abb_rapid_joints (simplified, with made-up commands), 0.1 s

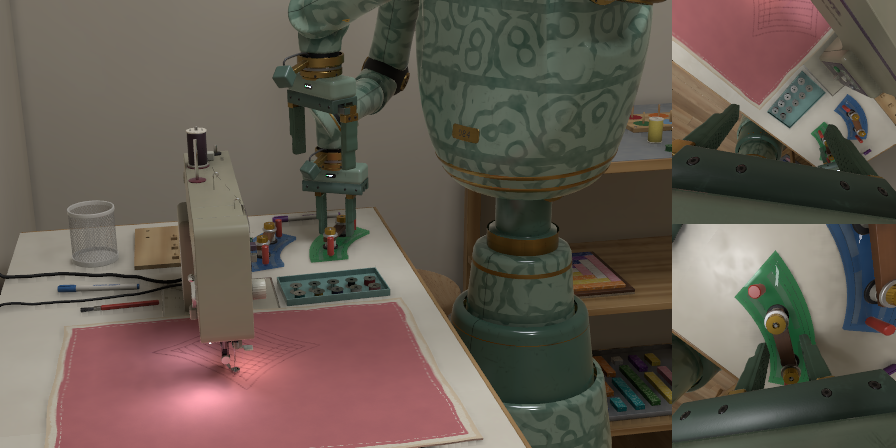R joints -18 32 -19 125 56 -112 36, 218 -254 32, -1 0 -100, 55 -84 0, 40. L joints 107 0 -116 90 -97 76 -117, 409 -43 252, 0 0 -100, 0 -100 0, 110. Torso joints 400. Base. Camera 1397 1222 696, -59 -74 -33, -78 63 -2
T_ROB_R: MoveAbsJ [-18.0,31.9,-19.2,125.1,56.4,-112.3,35.7], v10, fine, tool0;
T_ROB_R: g_MoveTo 40.3;
T_ROB_L: MoveAbsJ [107.1,0.0,-116.0,90.3,-97.3,76.3,-117.4], v10, fine, tool0;
T_ROB_L: g_MoveTo 110.0;
Set_torso [400.5];
Set_base [0.0,0.0,0.0];

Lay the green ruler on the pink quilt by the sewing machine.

T_ROB_R: MoveAbsJ [-17.9,31.7,-19.5,124.2,55.7,-111.3,35.1], v50, fine, tool0;
T_ROB_R: g_MoveTo 13.4;
Set_base [0.0,-0.1,0.0];
